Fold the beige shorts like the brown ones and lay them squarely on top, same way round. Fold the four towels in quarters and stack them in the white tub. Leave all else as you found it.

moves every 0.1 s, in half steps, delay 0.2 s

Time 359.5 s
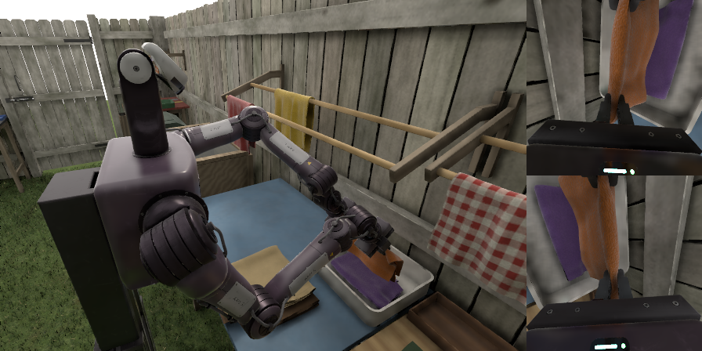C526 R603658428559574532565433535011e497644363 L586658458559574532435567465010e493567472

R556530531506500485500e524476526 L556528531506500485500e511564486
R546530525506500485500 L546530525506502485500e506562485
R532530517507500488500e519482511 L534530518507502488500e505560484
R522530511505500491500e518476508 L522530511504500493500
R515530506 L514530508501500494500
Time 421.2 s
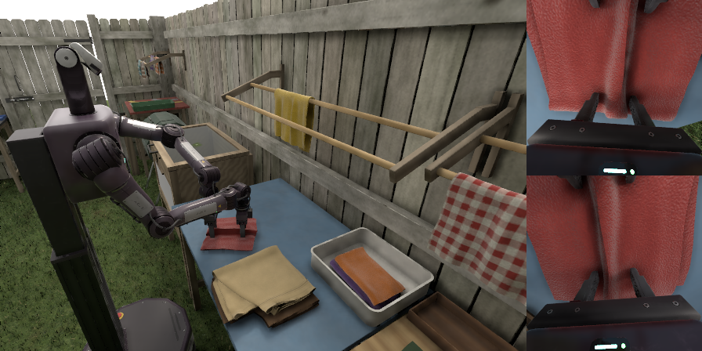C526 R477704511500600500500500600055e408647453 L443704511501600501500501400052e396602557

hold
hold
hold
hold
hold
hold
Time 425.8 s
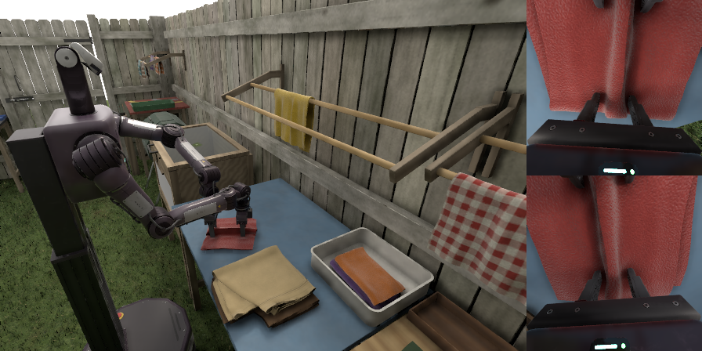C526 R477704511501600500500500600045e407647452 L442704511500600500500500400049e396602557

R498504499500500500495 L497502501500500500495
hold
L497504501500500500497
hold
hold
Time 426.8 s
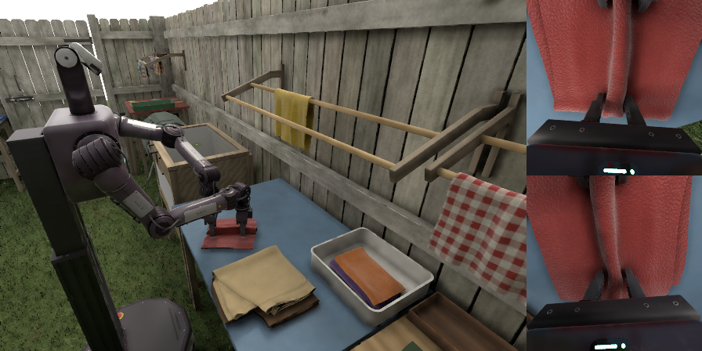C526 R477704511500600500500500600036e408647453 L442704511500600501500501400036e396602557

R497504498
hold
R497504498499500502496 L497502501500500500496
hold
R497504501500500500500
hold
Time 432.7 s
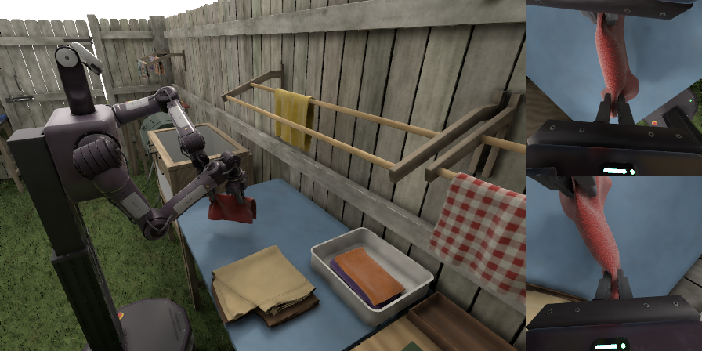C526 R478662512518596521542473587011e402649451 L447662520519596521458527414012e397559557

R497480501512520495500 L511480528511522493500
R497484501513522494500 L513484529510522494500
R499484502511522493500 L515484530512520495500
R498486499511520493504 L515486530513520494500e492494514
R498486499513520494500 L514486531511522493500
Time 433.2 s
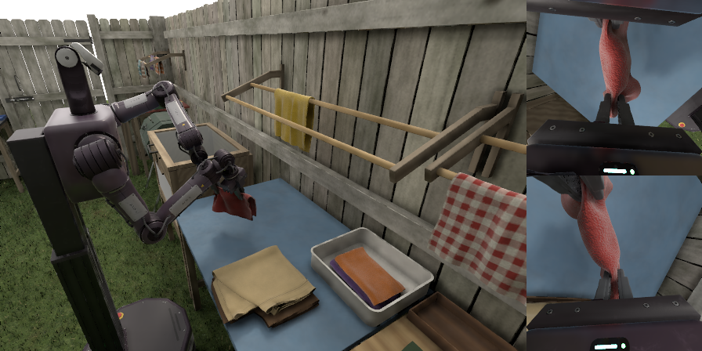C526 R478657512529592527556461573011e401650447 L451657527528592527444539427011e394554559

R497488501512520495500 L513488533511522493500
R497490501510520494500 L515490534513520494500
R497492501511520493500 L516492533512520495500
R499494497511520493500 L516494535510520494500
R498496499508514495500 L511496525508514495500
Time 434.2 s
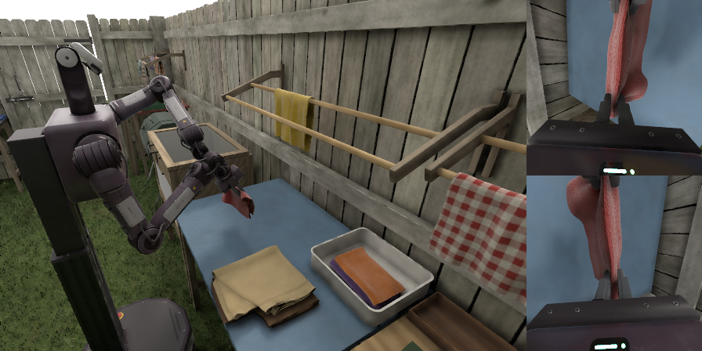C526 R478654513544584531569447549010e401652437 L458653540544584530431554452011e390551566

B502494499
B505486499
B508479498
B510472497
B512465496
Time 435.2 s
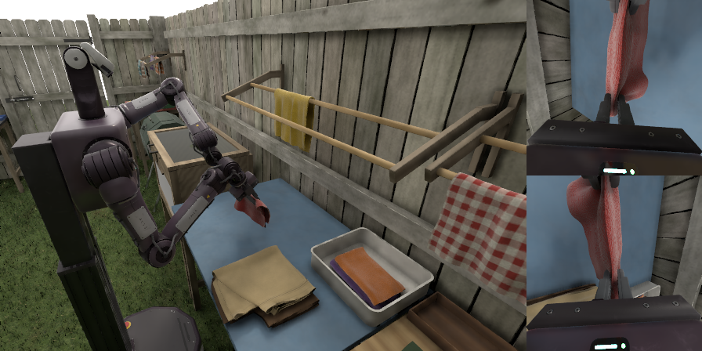C526 R498654492544584530570446547010e423652415 L479653520545584529430554453011e414551544

B521439493
B521437493
B522436493
B522437493
B522438493
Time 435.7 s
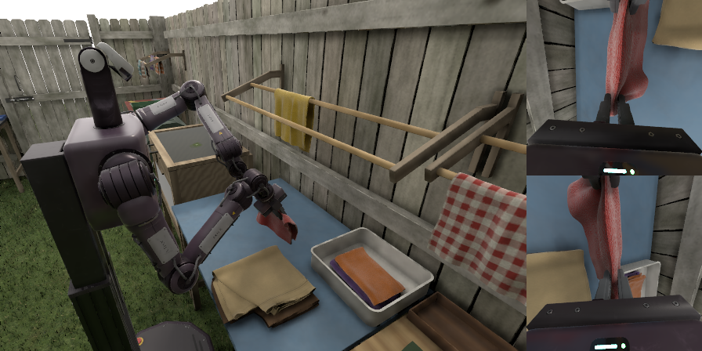C526 R525654464545584529571447545010e447652389 L507653492546584528428554455011e442551518

B521439494
B520442494
B518446494
B517450494
B516454495
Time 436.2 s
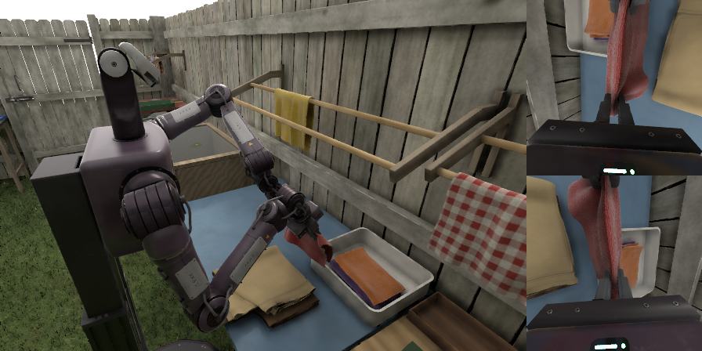C526 R553654432546584528573446543010e470652363 L536653461546584527427554457011e469551492

B514460496
B512466496
B509473497
B507480498
B504488499
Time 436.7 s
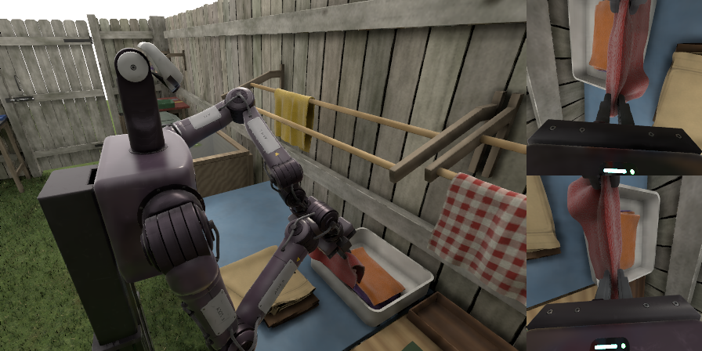C526 R568654415546584527573446542010e485652346 L551653444547584526427554458011e485551475

hold
hold
hold
hold
hold
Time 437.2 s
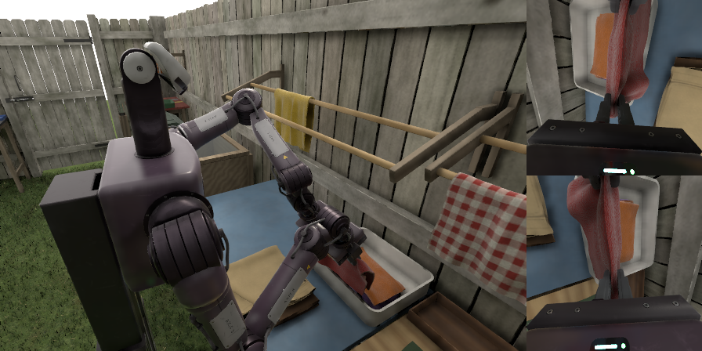C526 R570654412546584527573446542010e487652343 L553653441547584526427554459011e487551473

hold
hold
hold
hold
R497498501500500500500 L497498501500500500500
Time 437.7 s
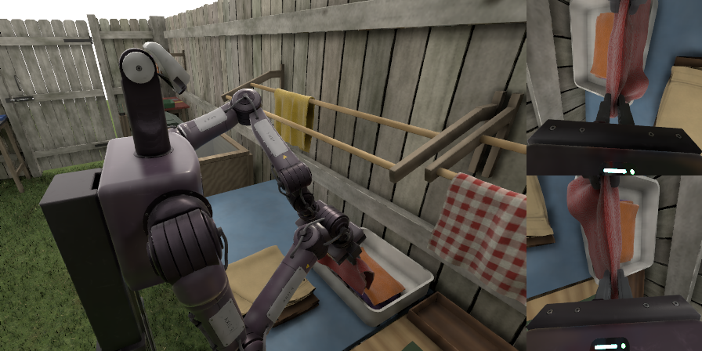C526 R570654412546584527573446542010e487652344 L554653441547584526426554459011e488551473

hold
hold
hold
hold
hold
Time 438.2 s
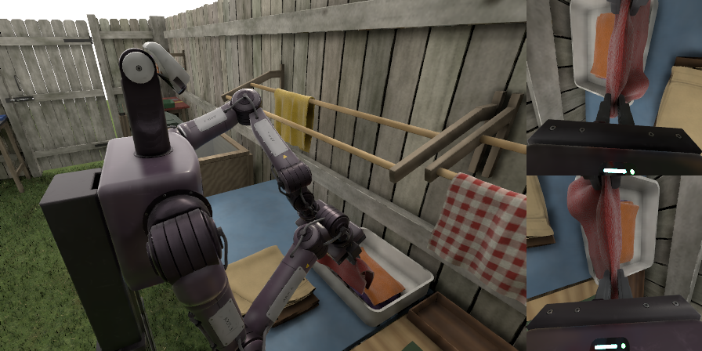C526 R570654412546585527573447542010e487652344 L554653441547584526427554458011e488551473

hold
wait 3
R518498508502502497500 L516498512502500497500
R538498518504502493500 L538498522504502493500
R548498524505502491500 L548500529505502491500
R550498525503502490500 L550500530507500492500
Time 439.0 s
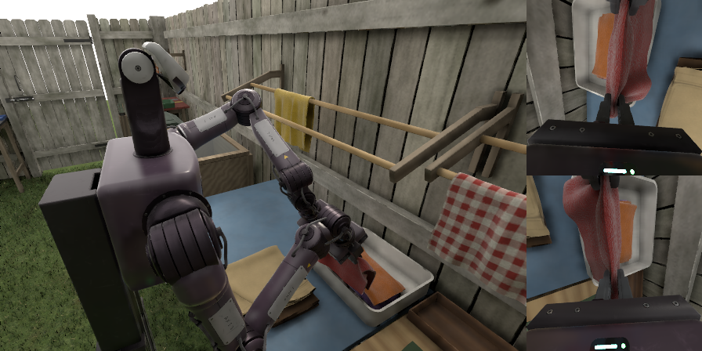C526 R574654414548583528572445541010e488651346 L558653443549583526427556459011e488552473

R550498522503502490500 L550498530507500492500e509510489
R550498522506502490500 L550498530505500491500
R550498522506502490500 L550498530506500490500e509532505
R550500525503502490500 L551500532506500490500e509538508
R553500529503502490500 L551502535505500491500e509536505
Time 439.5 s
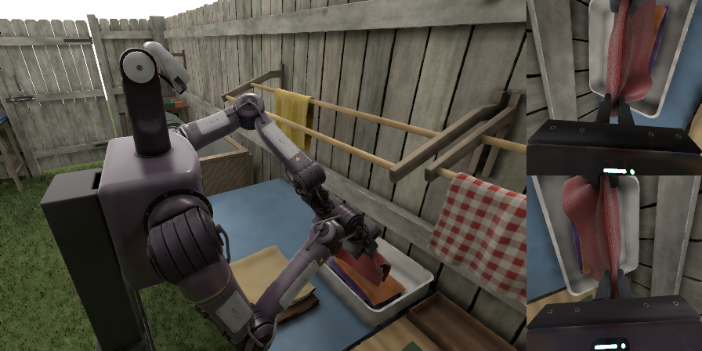C526 R589654420554578531568437538010e493649353 L572654450555578530432562462011e490556472

R555500528505502491500 L554502534505500491500e510540503
R558504527506502490500 L557504536507500488500
R561508531508502486500 L561506538508500486500e514544492
R564514533506500485500 L563510539508500486500e514554492
R564520533506500485500 L563516539508500486500e516556484
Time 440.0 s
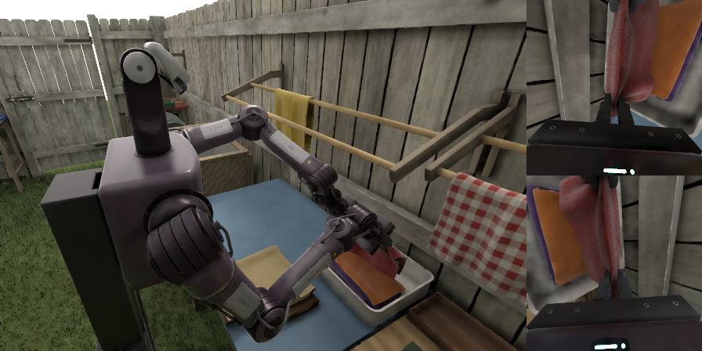C526 R604656429561572533563430534010e500644361 L588655459562572533437570466011e492566473

R559524530508502486500 L557518536508500486500e513556482
R550526525508502486500 L549520531508500486500e512558484
R537530520504500489500 L536524526506500490500
R527534514502500492500 L525528520504498493500
R518536508503500495500 L519530516503498495500e504558477
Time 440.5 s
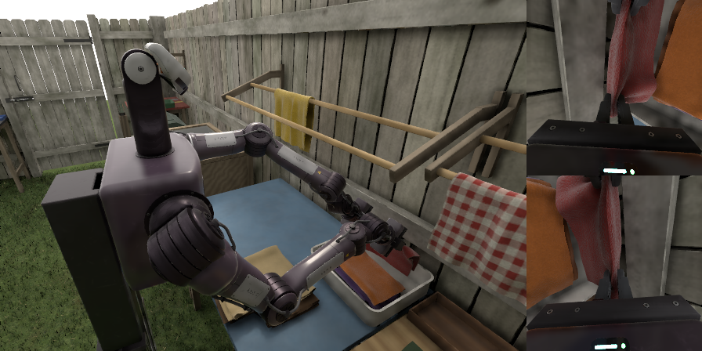C526 R620663437568563537555422530010e506639367 L603662467569563536444578470011e495579469

R513536505503500495500 L510530511503500495500
R500532500501500498500 L497528505
R488526493499502502500 L487522499500500500504
R480518486498502503500 L478516494498498503500
R475514483498500503500 L473514491498498503500
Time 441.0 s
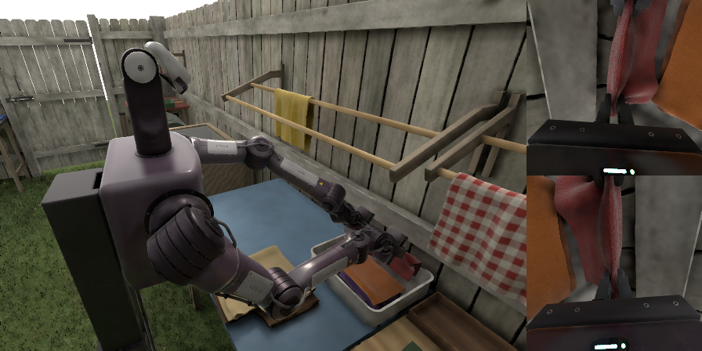C526 R622673439569561538554421529010e507637367 L606670468570561537446579471011e495588467

R472512484498500503500e487510499 L471512490500500504500
R474510485497500505500e487508499 L473508491499500506500
R474506485495500504500e490508497 L473506491497498505500
R472506484495500504500 L471506490497498505500
R471506483496502507500 L469504489497498505500
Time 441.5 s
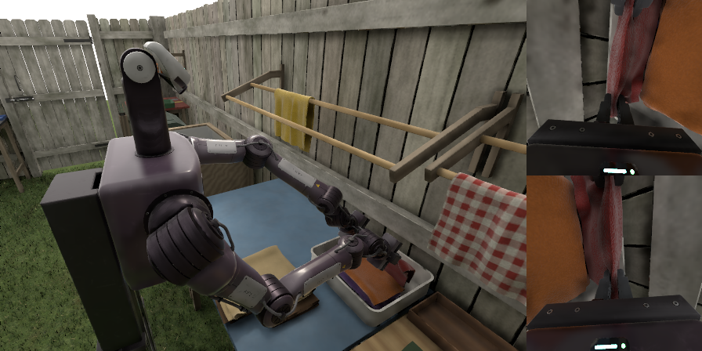C526 R615676435566565537557424531010e502641365 L599674465567565536442576469011e494587469

R472504481496502507500 L468502488498500508500
R469504482497500505500 L468500488498500508500
R469502482497500505500 L469498489497498505500
R479500488 L478498494
hold
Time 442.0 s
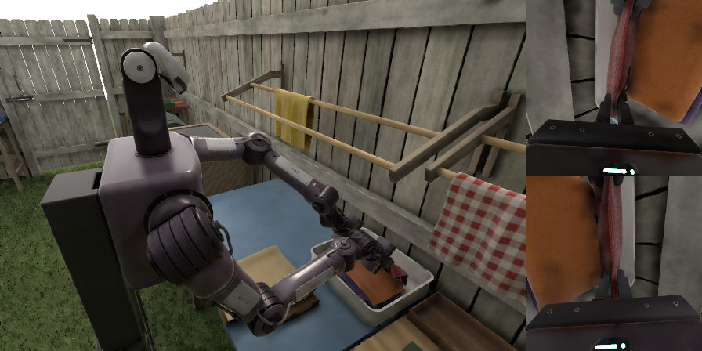C526 R608677431563570535561428533010e497645362 L592675461563570533438571467011e493586473

R499500497
R499500497
L496498502
hold
R492502493498500503500 L491502499500500504500
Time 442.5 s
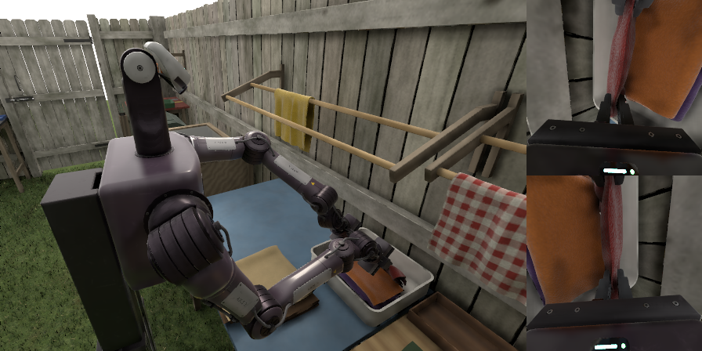C526 R607678431562570534562429533010e497645361 L591675460563570533438571467011e493585473

R485508491496500507500 L483508497499500506500
R481512489496500507500 L478512494496498507500
R480516486494502506500 L478514494495498509500e503504490
R480518486493502508500 L478518494497498510500
R482520487495500509500 L479518492497500510500
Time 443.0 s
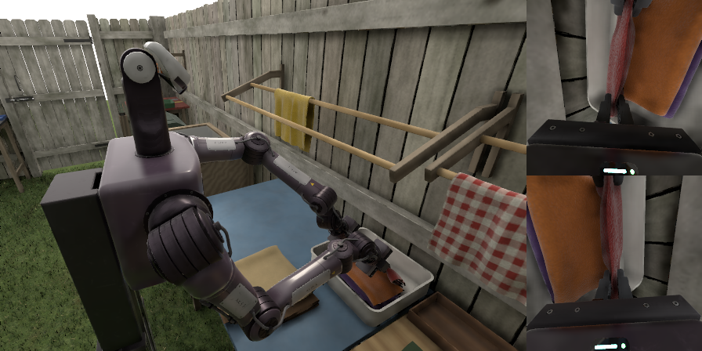C526 R604680429559574532565433535010e496646360 L587678458559574531435567465010e493586473

R482524487495500509500 L479522492495500509500
R479528488495500509500 L480526495495498509500
R481528489495500509500 L481528496497498510500
R485526491495502509500 L481526496497500510500
R487522490495502509500 L484520495
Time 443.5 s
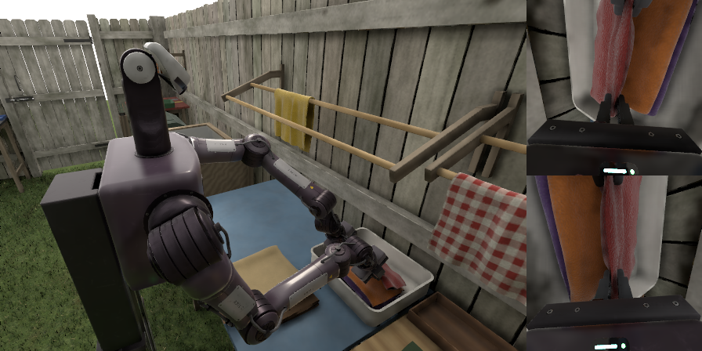C526 R599687426553579529570439538010e494647360 L583685456553580528430560462010e493589472

R491516492 L489514498498498503500
R492510493496500502500 L491510499498498503500
R493508496 L493506500
R496504495499500502500
R498502496 L495500501
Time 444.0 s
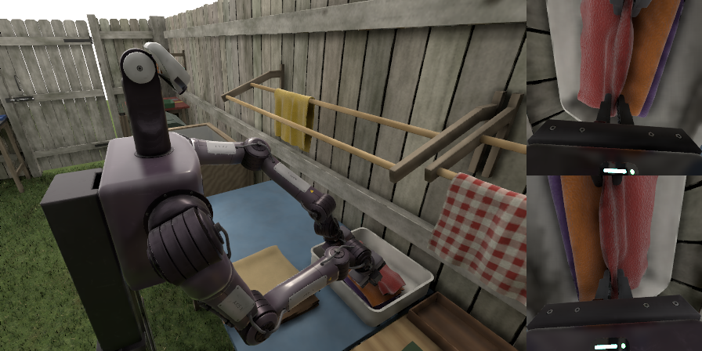C526 R597691425550582527572443539010e494647359 L581689455550582527428557461010e493591472

hold
hold
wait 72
R492500493 L490498501
R485500491497500501510 L485498498499500502510
R486500492497500501509 L486496496499498502509
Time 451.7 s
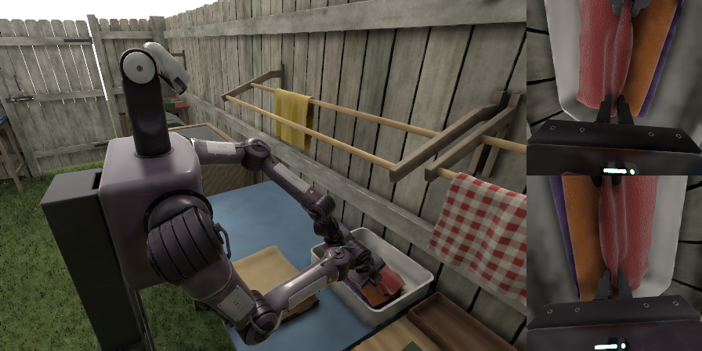C526 R597691425550582528572443539010e494647359 L580689454550582527428557461010e492591472

R491496492499500502528 L489494498501498503528
R492494493 L491494499
R491492495499500502531 L492492498500500500521
R489492496 L489490496499500502500
R485492494496500502515e497500505 L483490493498500503521
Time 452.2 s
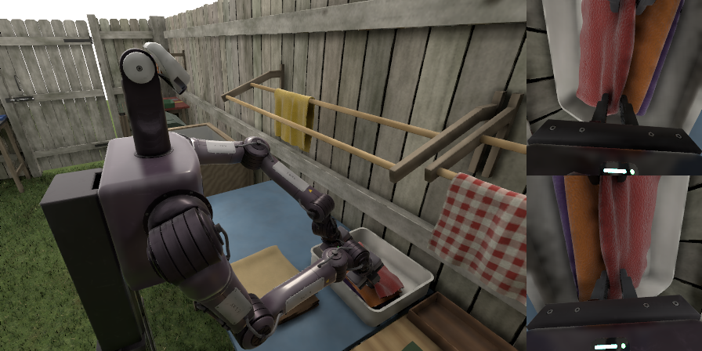C526 R594690423549583527573444540029e492648358 L578688454549583527427556461023e492590474

R480492490497500505500e495500504 L480492490498500503500
R476492490 L477492488498500503500
R476490486497500505500 L475490487497500505500
R474488485496500507500 L471488485497500505500
R473484486497502505500 L471484485497500505500
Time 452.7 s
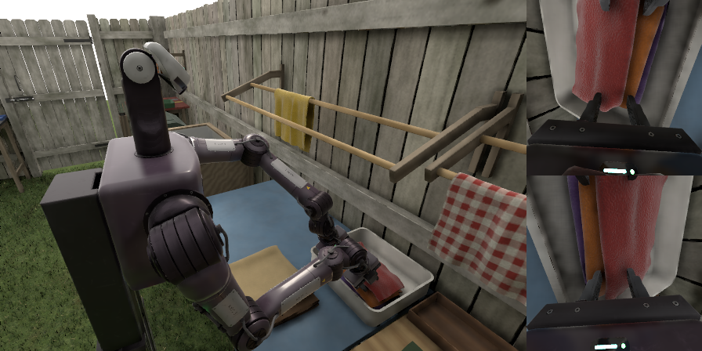C526 R589689421546585525575448541044e489649356 L573686451546585525425552459044e491588476

R470484487497500505500 L473482486497500505500e500486504
R476476486 L477478488
R482466487500500500500 L479474492
R484462488 L480468495501500498500
R485458486502500497500 L479464497502500497500
